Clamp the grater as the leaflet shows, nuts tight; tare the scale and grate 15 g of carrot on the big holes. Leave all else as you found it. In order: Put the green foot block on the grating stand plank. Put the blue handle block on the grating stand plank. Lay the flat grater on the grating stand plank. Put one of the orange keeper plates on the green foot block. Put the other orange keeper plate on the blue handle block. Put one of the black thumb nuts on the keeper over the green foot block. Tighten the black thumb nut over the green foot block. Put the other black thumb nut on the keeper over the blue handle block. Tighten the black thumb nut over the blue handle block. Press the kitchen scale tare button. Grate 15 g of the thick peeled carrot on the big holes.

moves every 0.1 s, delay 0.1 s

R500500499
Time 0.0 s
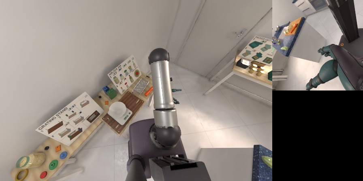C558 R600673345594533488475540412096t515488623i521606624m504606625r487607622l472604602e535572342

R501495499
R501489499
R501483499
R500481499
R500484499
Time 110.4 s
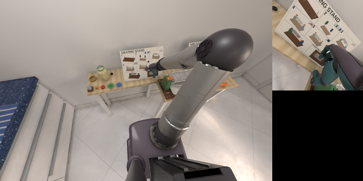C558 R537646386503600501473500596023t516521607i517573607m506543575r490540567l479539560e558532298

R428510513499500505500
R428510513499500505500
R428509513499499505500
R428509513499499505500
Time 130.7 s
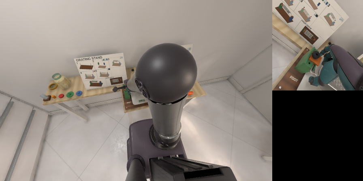C558 R490651348500600500469500595048t514505623i512593624m506543574r490540566l479539559e519527276

R508500486i503492501
R505500482i503491501
R497499481t501500500i503491500
R490499482
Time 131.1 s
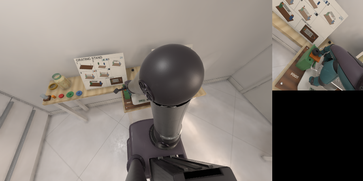C558 R492651345500600500469500595046t514505623i514588624m506543574r490540566l479539559e521526274

R484499487
R481500493i502501501
R482500500i500505500
R485500506i499505500
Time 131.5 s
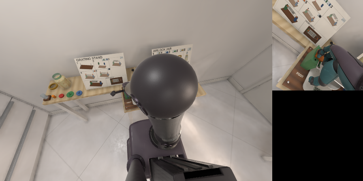C558 R487651341500600500469500595044t515505623i516584624m506543574r490540566l479539559e517527269

R491499511i499504500
R497499515i499504500
R504499517i499506500
R511499517i498508500
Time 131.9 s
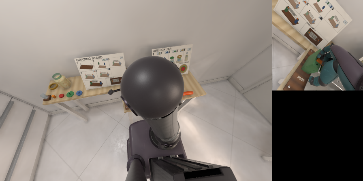C558 R484651345500600500468500595044t515504623i517584625m506543574r490540566l479539559e514528271

R518499513i497508499
R524500509i497509499
R526500503i493505499
R524500494i493496500
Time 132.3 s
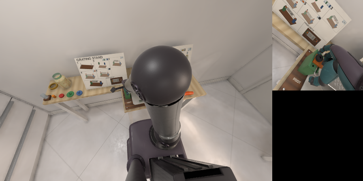C558 R488651348500600500468500595052t514505623i518599623m506543574r490540566l479539559e518527275

R515501486i496491500
R507501483i499490501
R498500483t499500500i501492501e500499489
R491500484i502492501
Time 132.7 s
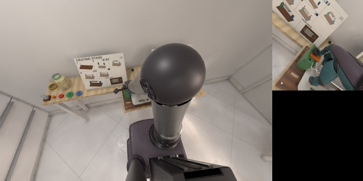C558 R492651345500600500469500595049t514505623i512593623m506543574r490540566l479539559e521526275

R485500487
R480500491i502496500
R480500499i502500500
R482500506t501500500i503503500
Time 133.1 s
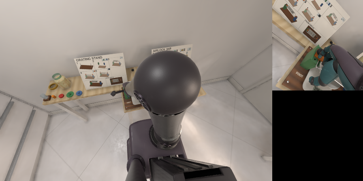C558 R487652341500600500469500595044t514505623i513584624m506543574r490540566l479539559e518527271

R489500512i501504500
R496499516i500505500
R505499517i500505500
R512499516i499506500
